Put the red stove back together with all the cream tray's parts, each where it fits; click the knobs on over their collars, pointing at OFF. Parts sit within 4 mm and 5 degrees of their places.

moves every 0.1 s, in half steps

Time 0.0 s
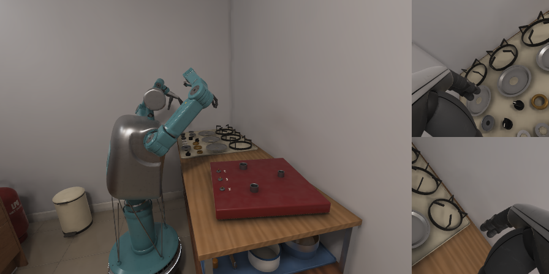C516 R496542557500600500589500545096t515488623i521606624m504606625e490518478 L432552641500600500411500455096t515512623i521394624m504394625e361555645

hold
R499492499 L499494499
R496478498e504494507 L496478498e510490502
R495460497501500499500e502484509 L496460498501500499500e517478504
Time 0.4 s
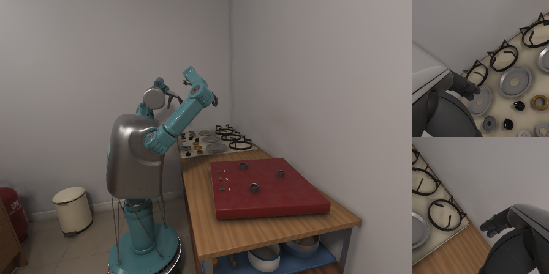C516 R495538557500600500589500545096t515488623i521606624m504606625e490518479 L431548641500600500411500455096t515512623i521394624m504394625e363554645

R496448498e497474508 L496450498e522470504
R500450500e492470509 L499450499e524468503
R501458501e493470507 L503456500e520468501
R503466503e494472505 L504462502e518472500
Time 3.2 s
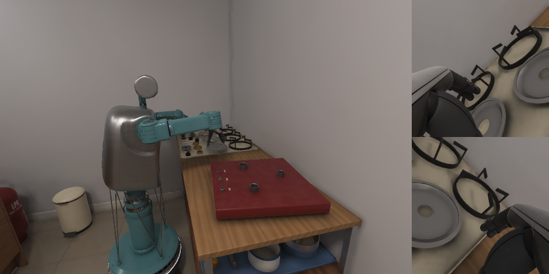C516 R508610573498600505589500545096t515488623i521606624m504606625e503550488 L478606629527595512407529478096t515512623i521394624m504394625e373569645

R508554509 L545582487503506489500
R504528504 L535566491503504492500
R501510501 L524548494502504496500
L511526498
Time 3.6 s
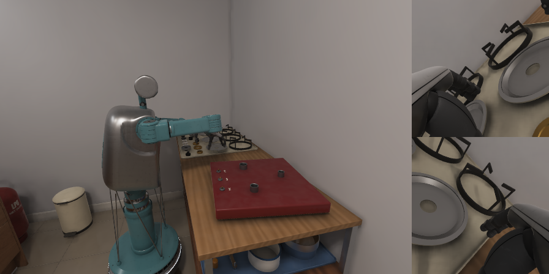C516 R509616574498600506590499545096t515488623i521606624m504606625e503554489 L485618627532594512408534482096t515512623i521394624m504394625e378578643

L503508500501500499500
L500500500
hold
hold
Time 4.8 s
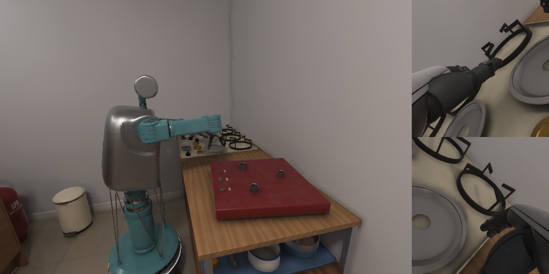C516 R509616574498600506589499545096t515488623i521606624m504606625e503554489 L485619627533594513408534482040t573410581i526359600m504351607e378578643

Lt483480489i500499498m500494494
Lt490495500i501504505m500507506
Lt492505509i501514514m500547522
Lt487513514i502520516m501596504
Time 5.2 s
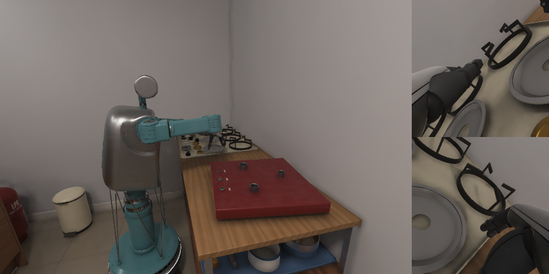C516 R509616574498600506589499545096t515488623i521606624m504606625e503554489 L485619627533594513408534482014t556403583i527366608m504380623e378578643

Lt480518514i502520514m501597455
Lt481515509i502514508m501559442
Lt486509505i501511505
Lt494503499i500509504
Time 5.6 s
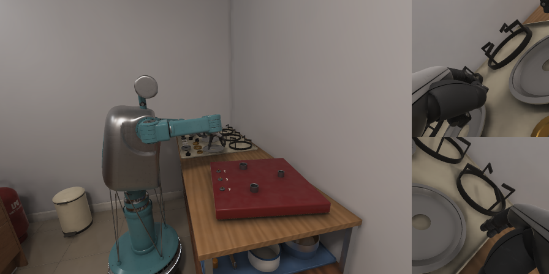C516 R509616574498600506589499545096t515488623i521606624m504606625e503554489 L485619627533594513408534482000t534419595i529386620m505460569e378578643

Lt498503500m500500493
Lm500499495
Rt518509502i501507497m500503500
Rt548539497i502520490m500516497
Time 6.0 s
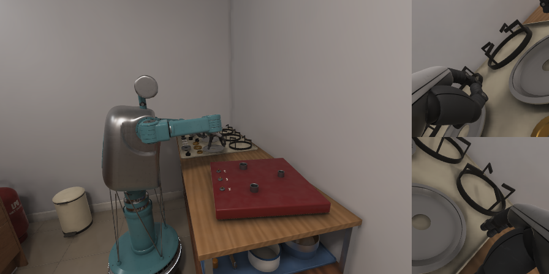C516 R509616574498600506589499545096t526493625i522609623m504608625e503554489 L485619627533594513408534482000t533422594i529390621m505460564e378578643

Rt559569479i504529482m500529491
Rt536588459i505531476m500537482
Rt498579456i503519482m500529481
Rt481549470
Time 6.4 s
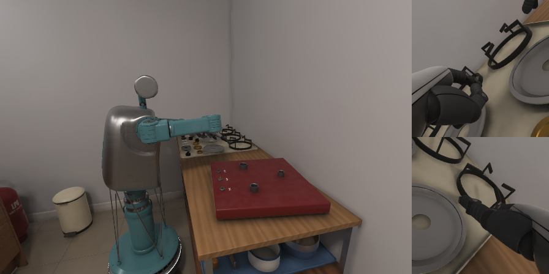C516 R509616574498600506590499545040t573590581i526641601m504649607e503554489 L485619627533594513408534482000t533422595i529390621m505460564e378578643

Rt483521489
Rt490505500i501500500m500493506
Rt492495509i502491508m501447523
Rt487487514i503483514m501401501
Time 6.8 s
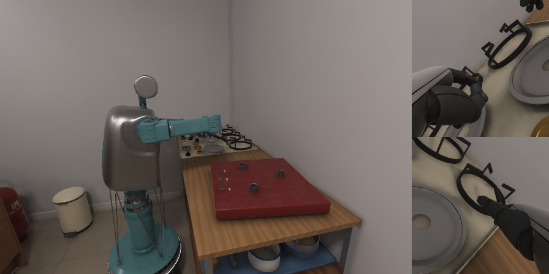C516 R509616574498600506589499545013t557597583i527633608m504617624e503554489 L485619627533594513408534482000t533422595i529390621m505460564e378578643

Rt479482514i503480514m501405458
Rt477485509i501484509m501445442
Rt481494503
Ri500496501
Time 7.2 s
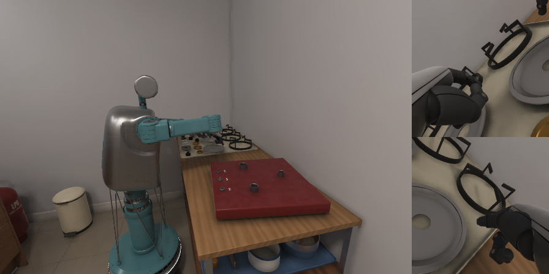C516 R509616574498600506589499545000t534589599i528612622m505540569e503554489 L485619627533594513408534482000t533422595i529390621m505460564e378578643

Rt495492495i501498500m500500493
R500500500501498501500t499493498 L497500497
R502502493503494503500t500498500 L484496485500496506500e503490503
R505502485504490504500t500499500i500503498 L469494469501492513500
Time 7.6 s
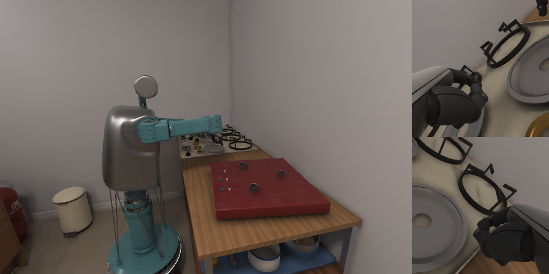C516 R509616573496600508588500547000t533580596i529606624m505540564e503554487 L482618625530595513407532480000t533422595i529390621m505460564e378578643

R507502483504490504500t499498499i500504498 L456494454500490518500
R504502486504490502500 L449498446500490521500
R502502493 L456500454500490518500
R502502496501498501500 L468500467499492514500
